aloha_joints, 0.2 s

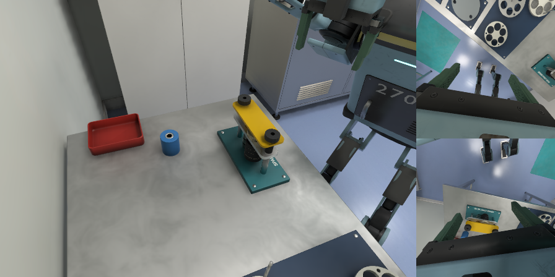R joints 156 47 -81 126 -49 102 -94, 316 -184 238, 0 0 -100, 0 100 0, 110. L joints 151 30 -95 95 -63 98 -114, 483 129 216, 0 0 -100, 0 -100 0, 110. Torso joints 364. Base. Camera 842 -15 491, -51 -48 -71, -69 72 1
[2.635, 0.529, -1.659, 1.658, -1.092, 1.712, -1.998, 1.00, 2.715, 0.826, -1.410, 2.203, -0.853, 1.786, -1.649, 1.00, 0.364, 0.000, 0.000, 0.000]

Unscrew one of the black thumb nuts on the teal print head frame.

[2.635, 0.531, -1.660, 1.659, -1.092, 1.713, -1.999, 1.00, 2.716, 0.823, -1.410, 2.202, -0.854, 1.785, -1.647, 1.00, 0.364, 0.002, -0.016, 0.047]
